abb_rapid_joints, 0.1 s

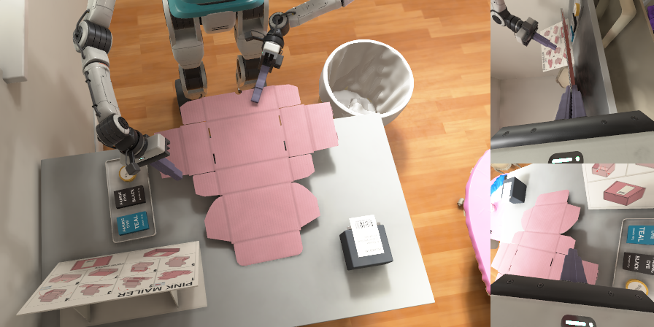R joints 58 28 -36 56 70 -80 14, 653 -221 909, 25 46 -85, 0 -88 -47, 0. L joints 30 46 -90 119 -56 -51 16, 440 51 878, 86 -47 -20, -23 0 -97, 3. Torso joints 401. Base. Camera 1061 -126 2083, -33 8 -94, 19 98 2
T_ROB_R: MoveAbsJ [57.6,28.2,-36.4,56.3,70.1,-80.5,13.7], vmax, fine, tool0;
T_ROB_R: g_MoveTo 0.0;
T_ROB_L: MoveAbsJ [29.9,46.4,-90.1,118.7,-56.0,-51.0,16.4], vmax, fine, tool0;
T_ROB_L: g_MoveTo 2.6;
Set_torso [401.1];
Set_base [0.0,0.0,0.0];

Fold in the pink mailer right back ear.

T_ROB_R: MoveAbsJ [53.7,26.3,-34.6,49.6,71.3,-73.8,6.4], vmax, fine, tool0;
T_ROB_L: MoveAbsJ [29.9,46.4,-90.1,118.6,-56.4,-50.9,16.6], vmax, fine, tool0;
T_ROB_L: g_MoveTo 0.2;
Set_base [-0.2,0.1,0.0];
